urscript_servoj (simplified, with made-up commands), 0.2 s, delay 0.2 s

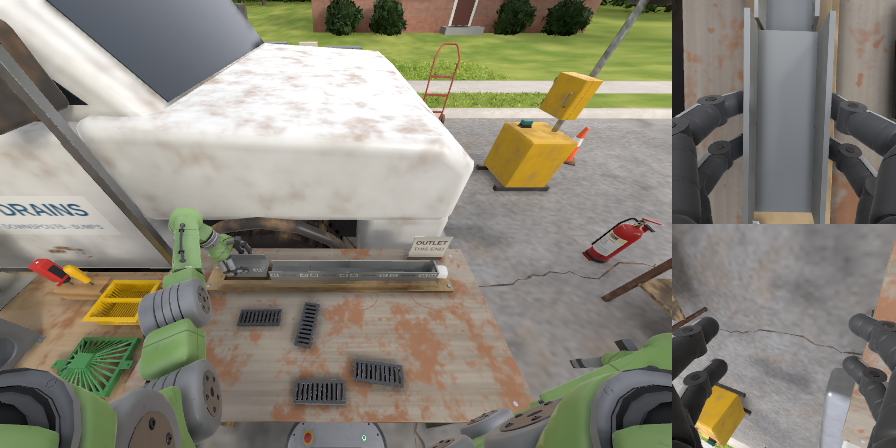R joints 71 -19 59 84 42 -120 -119, 238 -639 1042, 16 -42 -89, 5 91 -42, 95, tips 19 -55 147, 18 56 147, -18 56 147, -18 -55 147. L joints 26 27 47 16 62 -116 12, 603 344 957, 9 -39 -92, -100 1 -10, 49, tips 18 34 146, 18 -31 146, -18 -31 146, -18 34 146. Torso joints 803. Base. Head 0 45. Camera 117 2 1652, 70 0 -71, 0 -100 0
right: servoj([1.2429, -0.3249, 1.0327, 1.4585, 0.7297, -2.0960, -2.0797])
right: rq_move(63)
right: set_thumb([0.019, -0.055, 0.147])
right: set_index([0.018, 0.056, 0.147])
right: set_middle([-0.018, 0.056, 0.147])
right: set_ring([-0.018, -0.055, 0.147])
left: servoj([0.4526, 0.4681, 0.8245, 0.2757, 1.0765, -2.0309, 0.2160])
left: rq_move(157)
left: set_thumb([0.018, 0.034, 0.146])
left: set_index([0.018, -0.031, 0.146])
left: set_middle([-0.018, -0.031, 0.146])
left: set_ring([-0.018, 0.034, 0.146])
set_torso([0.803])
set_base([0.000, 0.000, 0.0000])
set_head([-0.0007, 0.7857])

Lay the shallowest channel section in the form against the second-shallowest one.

right: servoj([1.2434, -0.3255, 1.0322, 1.4592, 0.7290, -2.0951, -2.0804])
right: rq_move(61)
right: set_thumb([0.019, -0.056, 0.147])
right: set_ring([-0.018, -0.056, 0.147])
left: servoj([0.4459, 0.4547, 0.8180, 0.2905, 1.0601, -2.0054, 0.2061])
left: rq_move(186)
left: set_thumb([0.018, -0.004, 0.130])
left: set_index([0.018, 0.023, 0.115])
left: set_middle([-0.018, 0.022, 0.114])
left: set_ring([-0.018, -0.022, 0.114])
set_base([0.000, 0.000, -0.0001])
set_head([0.0012, 0.7851])
